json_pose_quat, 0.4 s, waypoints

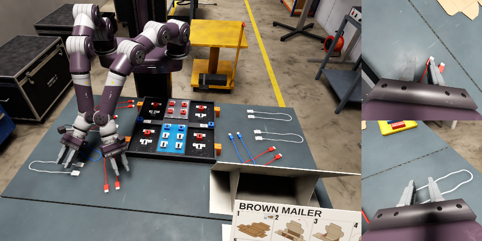R 621 -231 55, 75 -33 -58, -33 -94 11, 33. L 632 19 57, 53 33 -78, 65 -75 11, 33. Base. Camera 1133 307 837, -72 -7 -69, -9 100 0
{"right": {"position": [0.621, -0.231, 0.055], "rotation": [0.125, 0.879, -0.126, 0.442], "gripper": 0.033}, "left": {"position": [0.632, 0.019, 0.057], "rotation": [0.062, -0.878, -0.345, -0.325], "gripper": 0.033}, "base": [0.000, 0.000, 0.000]}

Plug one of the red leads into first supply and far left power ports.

{"right": {"position": [0.644, -0.247, 0.057], "rotation": [0.124, 0.866, -0.042, 0.482]}, "left": {"position": [0.648, -0.013, 0.044], "rotation": [0.072, -0.905, -0.182, -0.379]}}
